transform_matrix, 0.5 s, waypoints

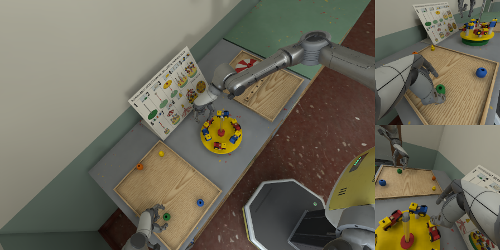R 656 35 172, -20 23 -95, 59 80 7, 22, tips 14 24 134, 17 77 135, 7 47 77, -10 43 69. L 535 471 63, -22 -39 -89, -84 54 -2, 34, tips 13 -16 134, 17 -86 135, 7 -47 80, -11 -44 71. Base. Camera 340 355 1013, 38 -26 -89, -75 -65 -13
right matrix: -0.781 0.591 -0.203 0.656 0.550 0.804 0.228 0.035 0.298 0.066 -0.952 0.172; gripper: 0.022; thumb: 0.014 0.024 0.134; index: 0.017 0.077 0.135; middle: 0.007 0.047 0.077; ring: -0.010 0.043 0.069
left matrix: -0.488 -0.844 -0.223 0.535 -0.749 0.536 -0.389 0.471 0.448 -0.023 -0.894 0.063; gripper: 0.034; thumb: 0.013 -0.016 0.134; index: 0.017 -0.086 0.135; middle: 0.007 -0.047 0.080; ring: -0.011 -0.044 0.071
base: 0.000 0.000 0.000

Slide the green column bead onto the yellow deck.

right matrix: -0.646 0.729 -0.224 0.670 0.627 0.675 0.389 -0.085 0.435 0.111 -0.894 0.176; index: 0.017 0.077 0.136; middle: 0.007 0.047 0.079; ring: -0.011 0.043 0.071
left matrix: -0.490 -0.842 -0.225 0.534 -0.753 0.539 -0.377 0.473 0.439 -0.015 -0.898 0.058
